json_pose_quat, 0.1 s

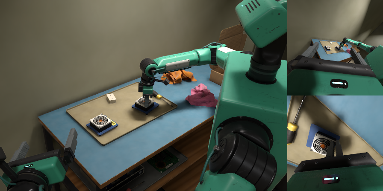R 482 -388 60, 0 0 -100, -31 95 0, 7. L 499 350 415, 35 -93 -7, -88 -35 33, 110. Base. Camera 163 742 853, 24 -81 -53, -95 -32 5
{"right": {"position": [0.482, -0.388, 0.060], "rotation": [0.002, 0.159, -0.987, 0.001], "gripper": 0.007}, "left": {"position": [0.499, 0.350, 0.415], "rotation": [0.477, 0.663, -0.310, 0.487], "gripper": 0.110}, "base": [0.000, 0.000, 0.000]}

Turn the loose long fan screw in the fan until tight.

{"right": {"position": [0.483, -0.387, 0.060], "rotation": [0.003, 0.104, -0.995, 0.001], "gripper": 0.005}, "left": {"rotation": [0.477, 0.662, -0.310, 0.487]}}
